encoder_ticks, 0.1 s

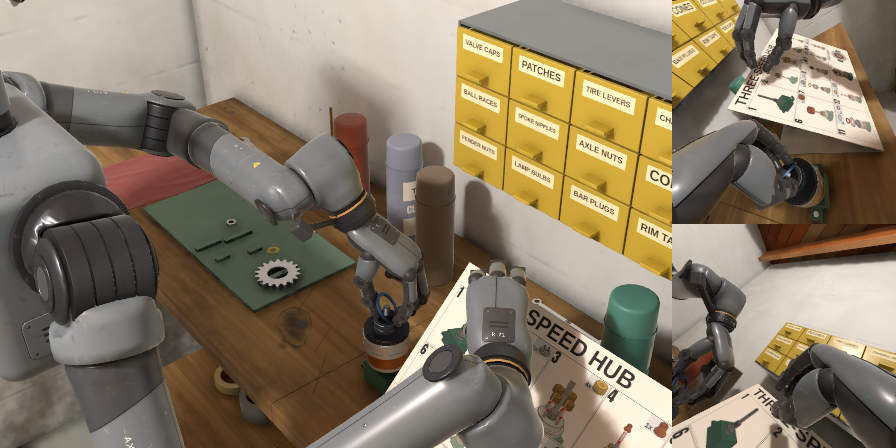R joints -10 22 41 120 109 -71 -56, 472 -359 1131, 62 55 -56, 40 39 83, 12, tips 17 32 124, 25 61 124, 6 61 124, -14 61 121. L joints 65 18 -71 104 47 -69 41, 450 -198 1034, -5 5 -100, -55 83 7, 17, tips 18 -30 123, 25 -65 125, 6 -64 124, -13 -42 58. Torso joints 754. Base. Camera -139 -918 1780, 48 69 -54, 80 -60 -5
1930,2296,2511,3416,3289,1238,1407,12,17,32,124,25,61,124,6,61,124,-14,61,121,2789,2256,1241,3232,2583,1260,2513,17,18,-30,123,25,-65,125,6,-64,124,-13,-42,58,754,0,0,2048

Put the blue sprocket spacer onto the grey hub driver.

1931,2297,2511,3414,3289,1238,1407,13,17,32,123,25,61,125,6,61,125,-14,61,121,2787,2253,1238,3229,2581,1260,2515,2,18,-37,122,25,-64,125,6,-63,123,-14,-42,58,753,0,0,2048
